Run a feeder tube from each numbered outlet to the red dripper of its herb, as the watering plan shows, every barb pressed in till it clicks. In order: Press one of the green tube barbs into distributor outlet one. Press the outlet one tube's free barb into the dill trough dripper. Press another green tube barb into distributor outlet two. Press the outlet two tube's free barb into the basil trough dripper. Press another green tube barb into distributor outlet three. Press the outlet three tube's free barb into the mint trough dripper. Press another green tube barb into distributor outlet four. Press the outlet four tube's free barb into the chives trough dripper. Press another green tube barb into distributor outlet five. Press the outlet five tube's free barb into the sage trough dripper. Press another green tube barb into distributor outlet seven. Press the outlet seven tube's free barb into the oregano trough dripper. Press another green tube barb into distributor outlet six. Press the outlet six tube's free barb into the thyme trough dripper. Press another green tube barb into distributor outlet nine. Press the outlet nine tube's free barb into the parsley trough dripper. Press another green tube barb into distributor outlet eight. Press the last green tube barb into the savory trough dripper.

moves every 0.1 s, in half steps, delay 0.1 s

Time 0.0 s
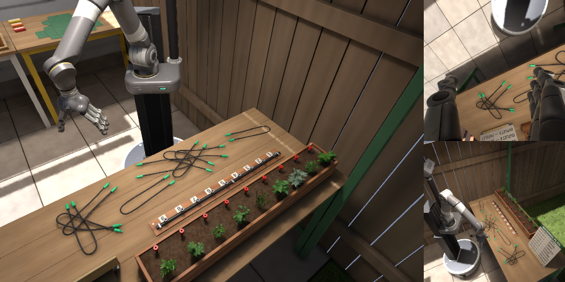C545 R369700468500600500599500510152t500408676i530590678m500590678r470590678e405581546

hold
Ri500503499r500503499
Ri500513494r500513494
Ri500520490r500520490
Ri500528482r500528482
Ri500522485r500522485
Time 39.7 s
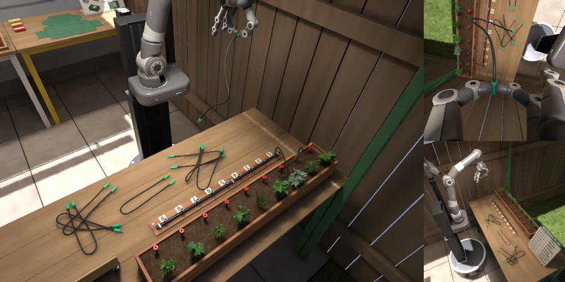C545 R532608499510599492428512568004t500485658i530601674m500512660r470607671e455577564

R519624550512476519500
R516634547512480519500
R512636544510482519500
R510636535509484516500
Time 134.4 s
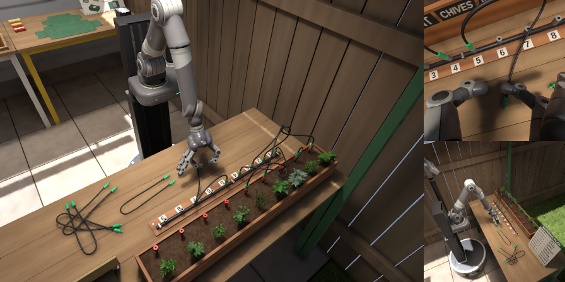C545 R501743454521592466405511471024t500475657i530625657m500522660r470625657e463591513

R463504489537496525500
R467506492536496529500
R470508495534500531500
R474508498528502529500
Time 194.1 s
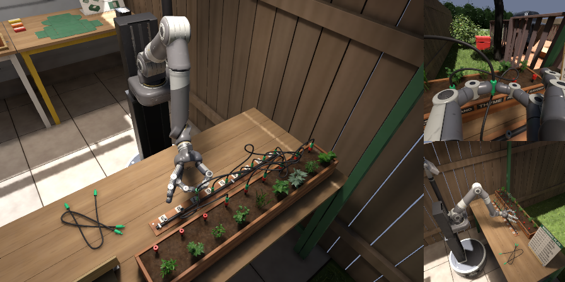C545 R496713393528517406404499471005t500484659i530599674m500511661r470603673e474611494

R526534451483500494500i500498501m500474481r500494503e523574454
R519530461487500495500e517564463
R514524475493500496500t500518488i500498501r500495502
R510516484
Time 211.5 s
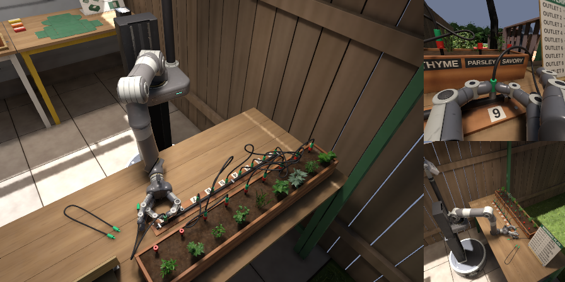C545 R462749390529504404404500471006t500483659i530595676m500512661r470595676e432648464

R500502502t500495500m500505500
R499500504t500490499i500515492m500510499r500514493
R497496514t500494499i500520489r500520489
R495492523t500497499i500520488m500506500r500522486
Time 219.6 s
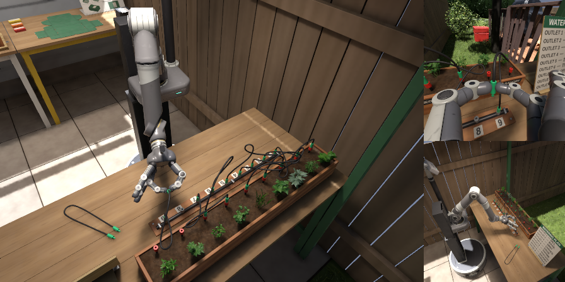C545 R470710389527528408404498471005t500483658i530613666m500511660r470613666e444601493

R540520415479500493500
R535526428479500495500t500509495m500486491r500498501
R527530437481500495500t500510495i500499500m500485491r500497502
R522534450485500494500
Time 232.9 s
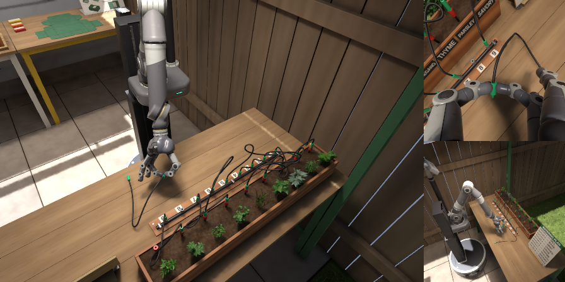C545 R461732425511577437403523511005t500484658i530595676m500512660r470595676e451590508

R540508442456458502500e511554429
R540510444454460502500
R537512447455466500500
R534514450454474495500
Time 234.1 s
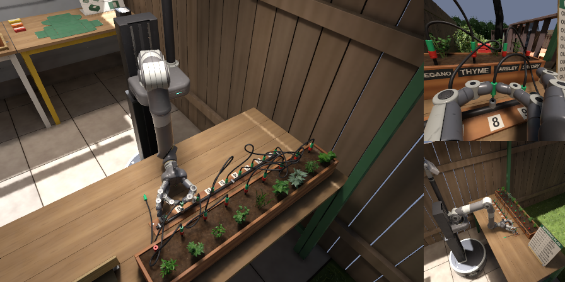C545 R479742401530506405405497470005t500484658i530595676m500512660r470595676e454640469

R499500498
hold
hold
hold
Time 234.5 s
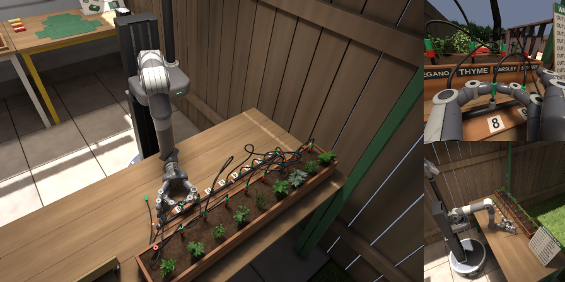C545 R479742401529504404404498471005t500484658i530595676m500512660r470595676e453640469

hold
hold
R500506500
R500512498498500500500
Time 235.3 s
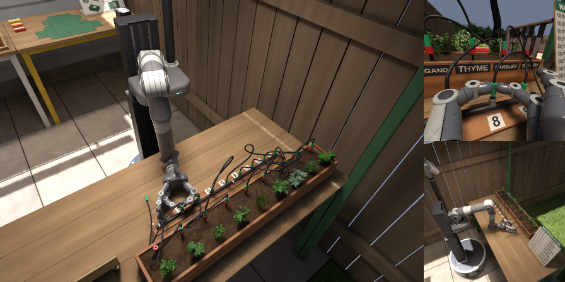C545 R479745400529503404404498471005t500484658i530595676m500512660r470595676e453644468

R500512502
R499516504t500514492m500474480
R499520506
R497524505
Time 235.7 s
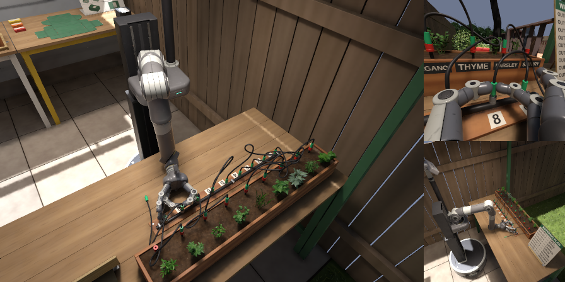C545 R479746401529503404404497471005t500484658i530595676m500512660r470595676e452646467

R497530503t500515490m500475483
R498530501
R498526501
hold
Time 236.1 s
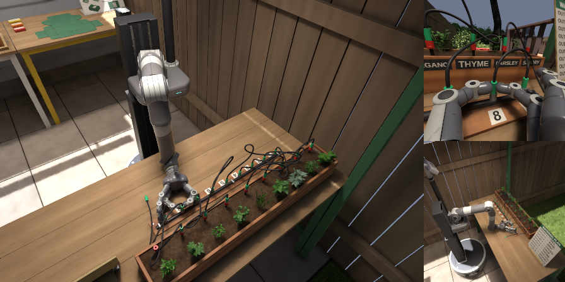C545 R479748401529502404404497471005t500484658i530595676m500512660r470595676e452648466

R498522501
hold
hold
R498512501
R498506501t500512493m500480488
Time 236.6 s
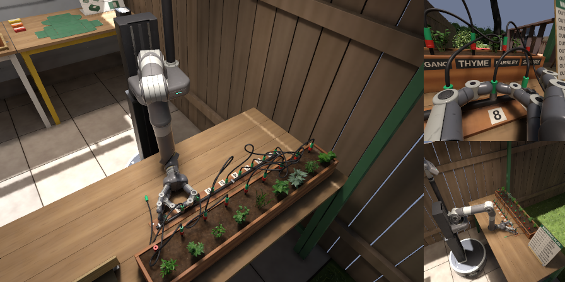C545 R479748401529502404404497471005t500484658i530595676m500512660r470595676e452648467

R498504501t500504498m500493497
R498502501t500499500m500501500
Rt500498500m500502500
Rt500496500m500504500
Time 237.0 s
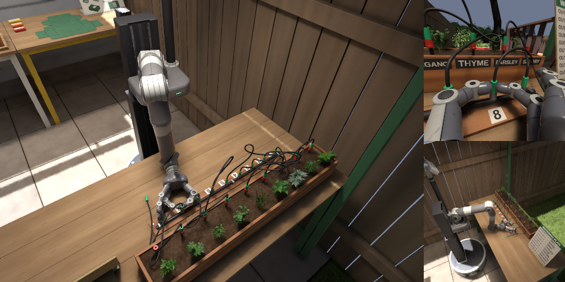C545 R479748401529503404404498471006t500484658i530595676m500513660r470595676e452647467

R500502502t500495500m500505500
R499500504t500493500i500514493m500508500r500515492e506498501
R497496514i500520489r500517491
R495492523r500520488
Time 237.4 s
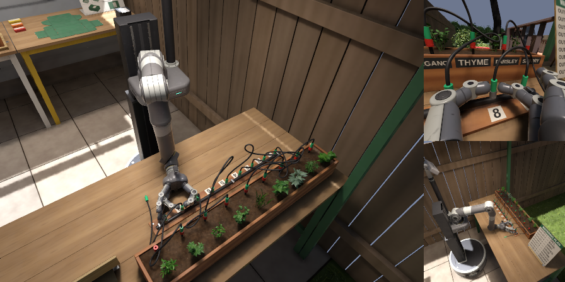C545 R479748402529504404404498471018t500478658i530601673m500519660r470601673e452647467

R494490527504500501500i500517488r500516489
R499490533508500502500i500512491r500513490
R510488545515500506500i500509493r500509493
R517486557525502508500i500505496
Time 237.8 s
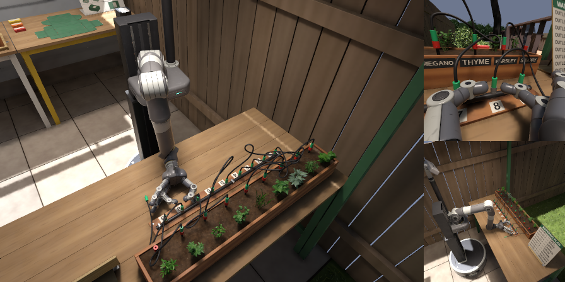C545 R478746409529509405404498471023t500476658i530621660m500522660r470621660e453640469

R522480565533502510500r500502498
R522478563538502511500
R504480544532500512500e522404563
R485484521522500509500r500504496
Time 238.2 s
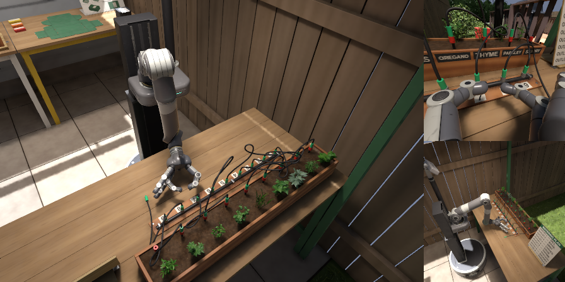C545 R482742423526533409404498471023t500476658i530625657m500522660r470621660e459619481

R470492503524500512500r500505496
R462496495532500514500
R458500494534500514500
R456502494533500516500r500501499
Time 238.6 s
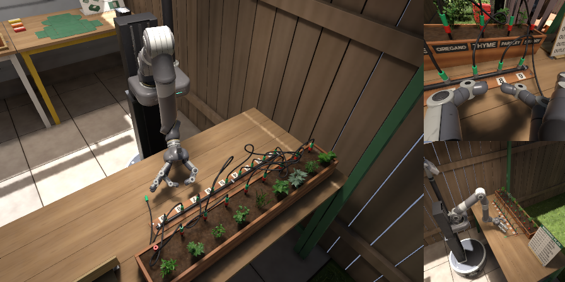C545 R475741424522553418404495471023t500476658i530625657m500522660r470625657e455605491

R455504490535500516500
R451504489537500517500
R447504490538502515500
R445506487538502515500
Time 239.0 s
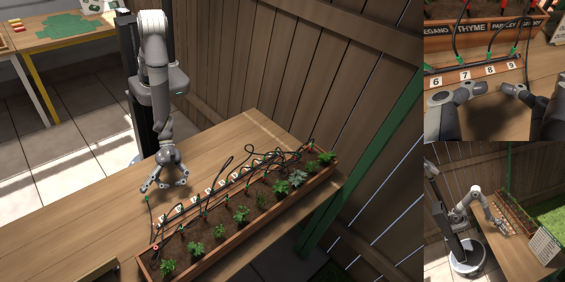C545 R464743422515574435405491469023t500476658i530625657m500522660r470625656e449597498

R445506487538502515500
R447504488538502515500
R449504488540502513500
R450504486540502513500
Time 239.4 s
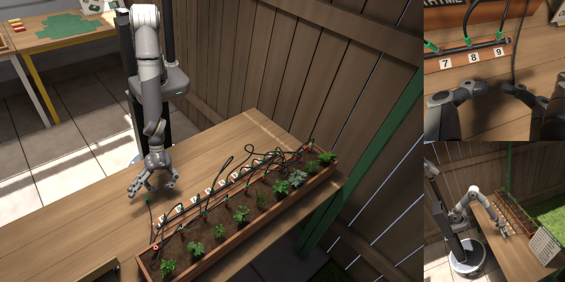C545 R452744420505590458406490467023t500476658i530625657m500522660r470625656e442596497

R454504487540502513500
R460504489540504513500
R465506490538504513500
R469508493535502510500
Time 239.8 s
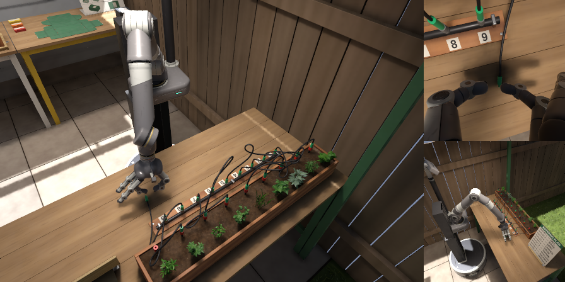C545 R442745418495599486406491467023t500476658i530625657m500522660r470625656e439603490

R481510495523502507500
R490510498511500505500
hold
hold
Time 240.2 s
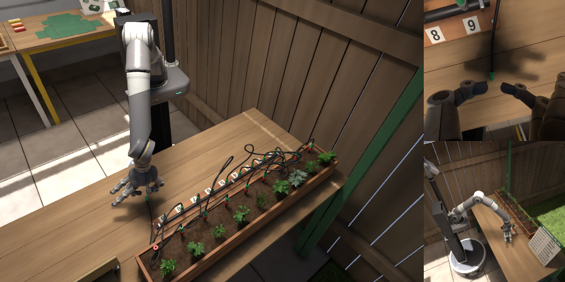C545 R438747417490600501407491466023t500476658i530625657m500522660r470625656e440607486

hold
R500512502493500496500
R501524502485498494500
R499526504481498494500
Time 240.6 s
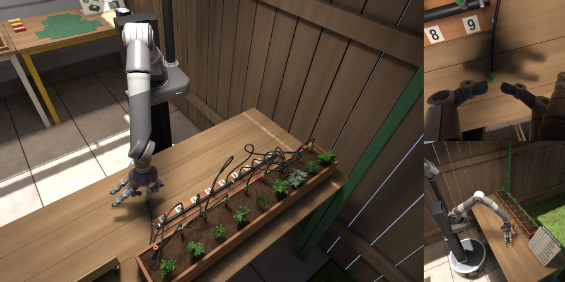C545 R438749417492600497406491466023t500476658i530625657m500522660r470625656e439607486

R501526504481498494500t500503500m500497500
R500530502489498495500t500502499i500499501m500496498r500498502
R498532501t500503500i500500499m500498500r500499500
R500530500t500502499i500498501m500496498r500498501
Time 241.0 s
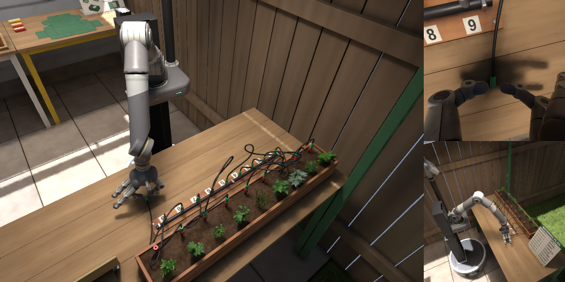C545 R438755417496599487407491465019t500477657i530624657m500519660r470625657e437608485

R500524500t500502501i500501499m500497501r500500499
R500516500t500504500m500496500r500503497
R500510500m500496501
Rt500504500m500495500
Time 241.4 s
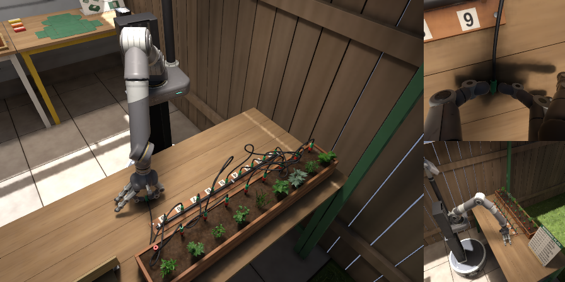C545 R438760417496599487407491465013t500480658i530625656m500516660r470620661e438610483

Rt500504500m500495500
R500500500t500504500m500495500
Rt500500499m500499499
Rt500502498i500497503m500495497r500503497
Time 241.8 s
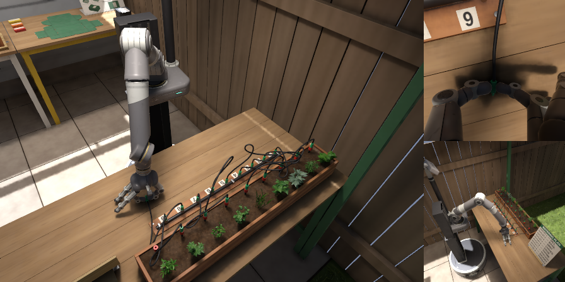C545 R438760417496599487407491465006t500483658i530625656m500512661r470620661e438611483

Rt500503498i500495504m500494496r500502498
R500492500i500494505m500494498r500501499
R500484500i500497503m500494498
R500472500t500504498i500496503m500494497r500502499
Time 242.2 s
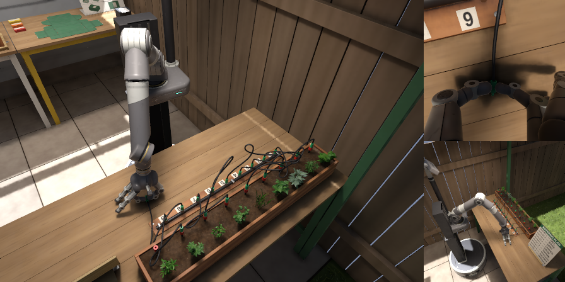C545 R438759417496599487407491465005t500483658i530620661m500511660r470618663e438609484

R500466500t500505497i500495503m500493496r500501499
R500478500t500506497i500497503m500492496
R500494500i500497502m500491495r500499501
Rt500507497i500497502r500496503
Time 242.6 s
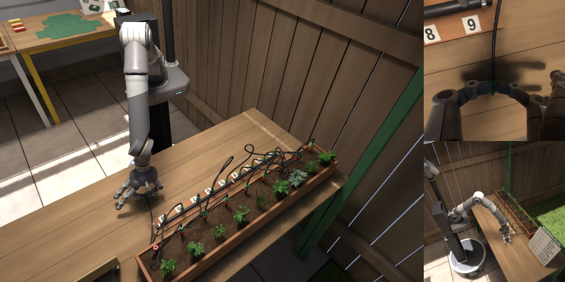C545 R438754418496599487407491465005t500483658i530617664m500511660r470619662e437607486

Rm500490494
R500496500498500500500t500508496i500497502m500489494r500499501
R499480498492500500500m500488493r500498501e494484515
R499462496484500500500i500497502m500487493
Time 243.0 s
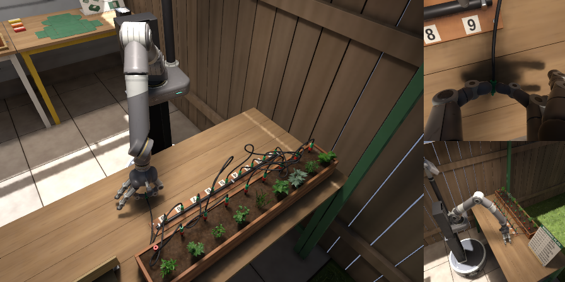C545 R438753417496599485407491465005t500483658i530612666m500511660r470616664e437605488

R498452491472498498500t500509495r500499501
R498452483462496497500i500497502m500486492r500496503
R497450477458496496500
R501446471455496491500t500510494i500497502m500484491r500499501
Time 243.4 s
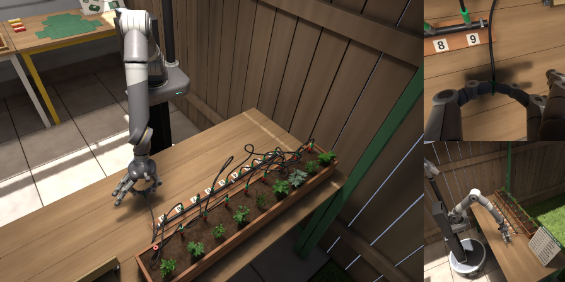C545 R437743414498593462407484466005t500483658i530609668m500511660r470613667e438596497

R502440466452496487500t500511493m500483490r500499500
R501438459451494482500
R505440454452494476500t500512493i500497502m500482489r500500499e443498505
R507442450453496471500m500481488r500496502
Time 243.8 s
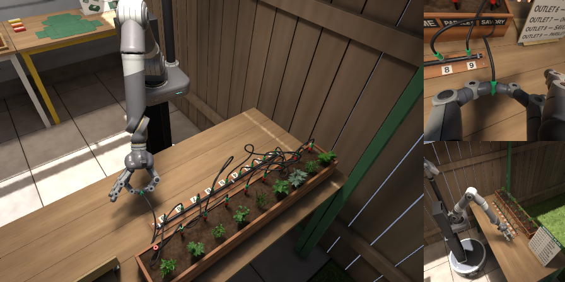C545 R438729405509573432407482469005t500483658i530607670m500511660r470610668e429593501

R514444448454496467500t500513492i500497502r500493504
R516448442456496467500
R523454427462498471500t500514492i500497501m500479487r500495503
R532458415467500474500
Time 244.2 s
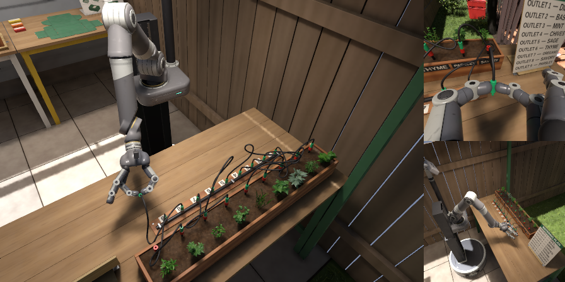C545 R441716392524544413404494471005t500483659i530604672m500511660r470605671e419599495

R540474407473500483500t500515491i500497501m500478486r500497502
R543494403479500491500
R544510408479500493500t500515490i500498501m500477484r500497502e513570435
R538520414479500493500
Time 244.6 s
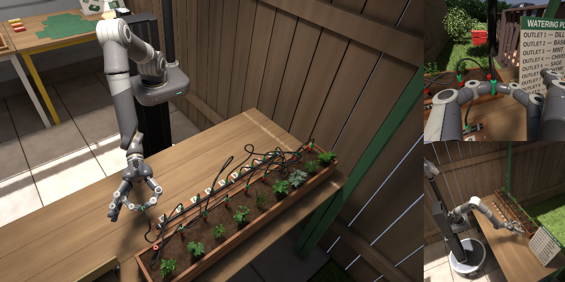C545 R451711371528524407404500471005t500483659i530601673m500511661r470602673e419612483

R534528426481500494500t500516489i500497502m500475483r500497501
R527532438481502494500
R524534450482502496500t500517488i500497502m500474482r500497501
R519532461486502497500
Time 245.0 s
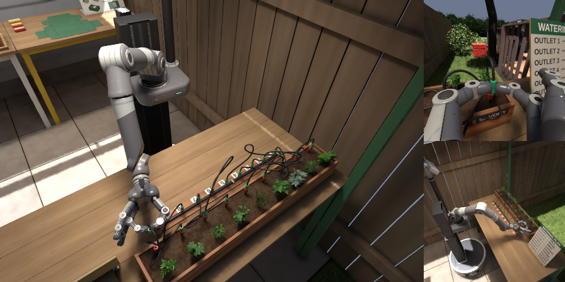C545 R457716356529509405404500471005t500483659i530599674m500511661r470598674e420629472

R512524474t500518488i500497501m500473481r500497501
R508516483498500500500
hold
R502504499
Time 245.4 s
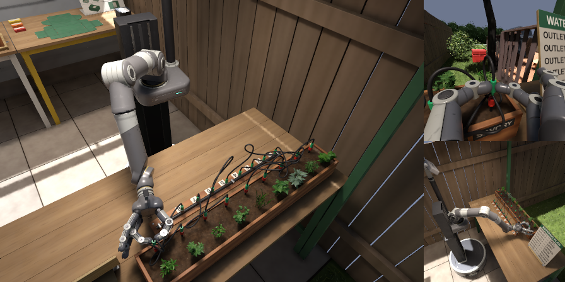C545 R460720350529504404404499471005t500483659i530595676m500511661r470595676e421636469

hold
hold
hold
hold
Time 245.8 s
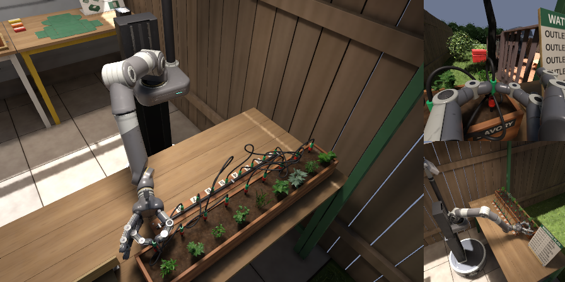C545 R460720350529504404404499471004t500483659i530595676m500511661r470595676e421636469

hold
R500504498
R500510498
R500512500
R500510500
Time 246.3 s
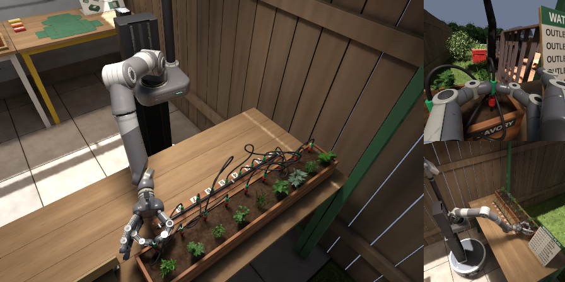C545 R460722350529504404404500471004t500483659i530595676m500511661r470595676e421638468

R500508500498500500500
R500510500
R500514502496500499500
R500518502495500497500
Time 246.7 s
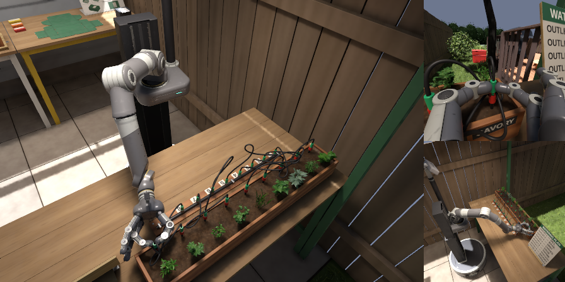C545 R460723350529502404404499471004t500483659i530595676m500511661r470595676e420640467

R500522502497500497500
R500526502498500500500
R500530502
R498534501
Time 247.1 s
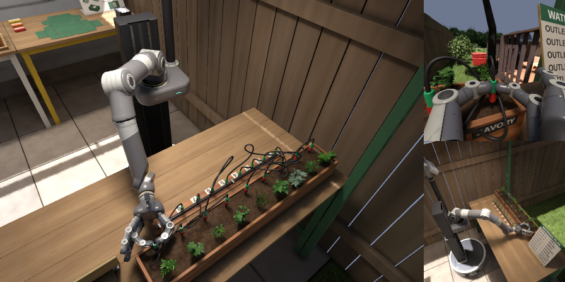C545 R460725350529498404404499471004t500484659i530595676m500511661r470595676e419644466

R498530501
R500526502
hold
hold
R500516500
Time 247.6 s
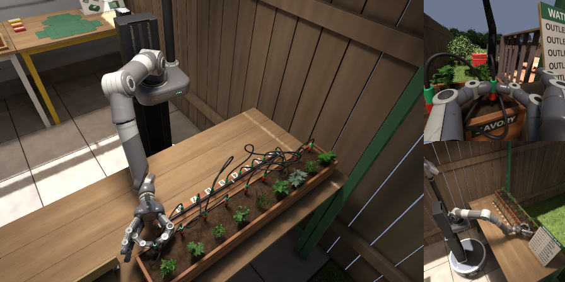C545 R460726350529498404404499471004t500484659i530595676m500511661r470595676e419645466

R500506502t500514491i500499500m500479486e506492501
R500504502t500505497i500499500m500492496
R500502500t500499500i500501500m500501500
Rt500498500i500501500m500502500
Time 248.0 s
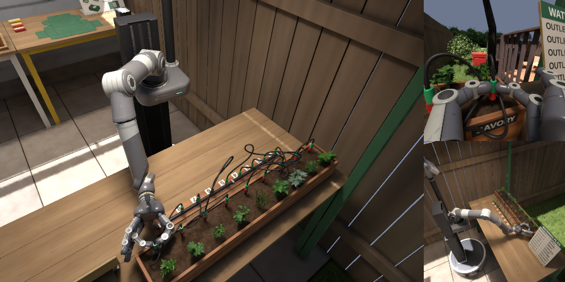C545 R460726350529499404404499471005t500483659i530594676m500511661r470595676e420643466

Rt500496500m500504500
R500502502t500495500m500505500
R497500505t500491500i500514493m500510500r500513493
R495494513t500495499i500517491r500520489
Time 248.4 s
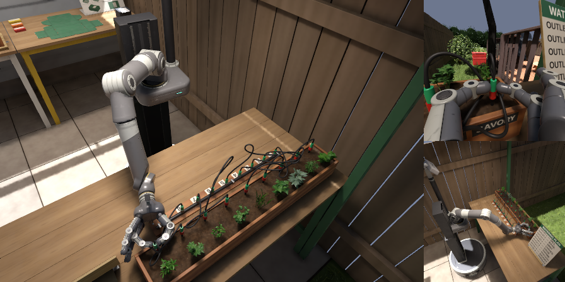C545 R460726351529499404404499471013t500479659i530596676m500515661r470595676e420643466

R493488521i500517490
R490474524506500501500i500515489r500517489
R488456526512500503500i500513490r500511492
R486440534518500504500i500510492r500509493
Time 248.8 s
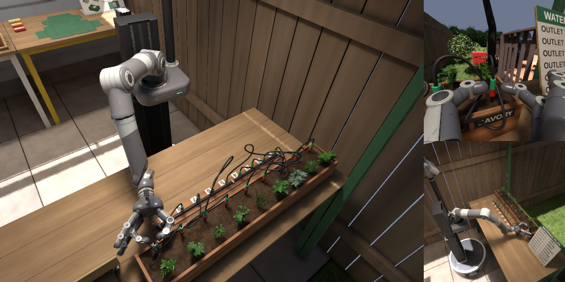C545 R458722355529502404404500471024t500475658i530616664m500522661r470618662e418634470

R481436545525500508500
R471444561531500509500m500500499
R463456578535500510500r500501499e513384585
R456472590538500513500i500501499e513392595
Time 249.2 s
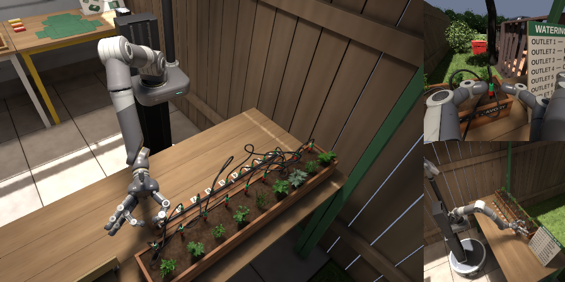C545 R453710367528522407404500472024t500475658i530624658m500522660r470624657e420608486

R453484598542500514500t500496500m500504500e508404598
R447498596539500519500t500488501m500513501
R442510589535498525500t500485507m500518511r500502498
R444524583538498529500t500484511
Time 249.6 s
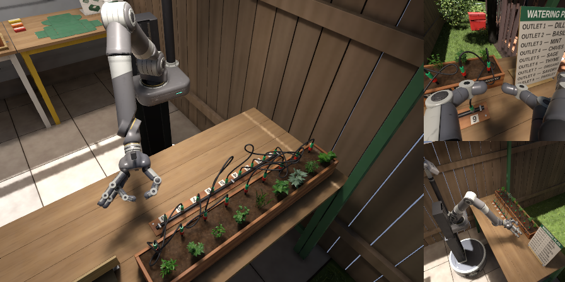C545 R442708389523550417404496472037t500470658i530624657m500529661r470623658e421591505

R444530583541498534500m500510509
R451532585542496530500t500495506
R458532585542496524500t500497503
R467528570535498516500t500498502
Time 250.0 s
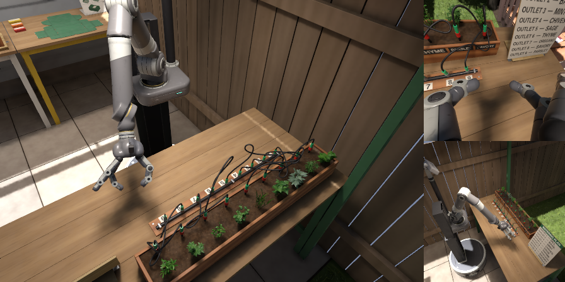C545 R431715408510576436407484466063t500456669i530625657m500543672r470623659e420585515

R481522553529498509500t500499500
R490518543524496504500t500502498e448506511
R490516543524496502500t500502498
R495520556528494496500t500500499
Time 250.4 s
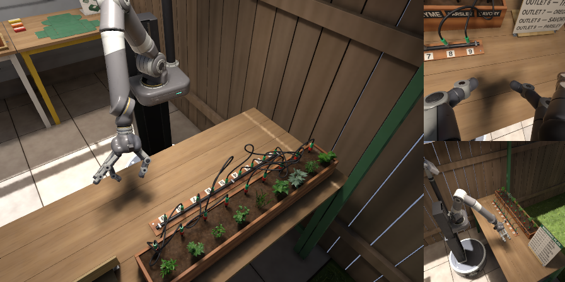C545 R426720421506588453409486461064t500456670i530625657m500543672r470623659e410585519

R498520563529492492500t500499500
R500514551521494490500
R504510534511496490500
R504506517506498493500
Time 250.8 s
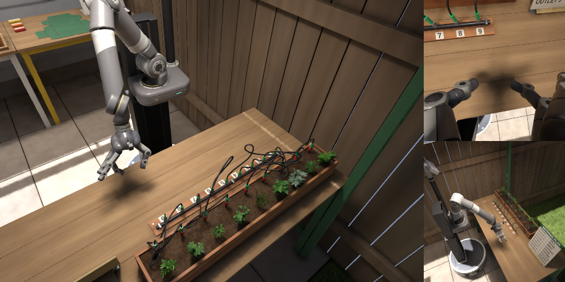C545 R426723433513594468410497456064t500455670i530625657m500543672r470623659e400587522

R501502504503498497500
hold
R500500500
hold
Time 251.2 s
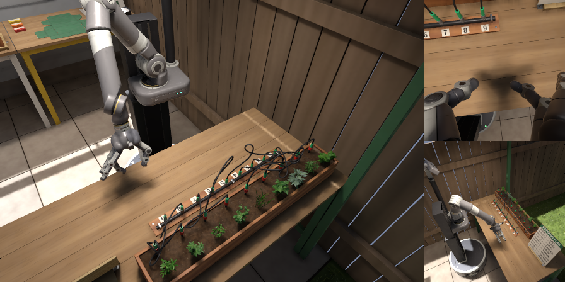C545 R426724434515594470411500455064t500455670i530625657m500543672r470623659e398588522

hold
hold
hold
hold
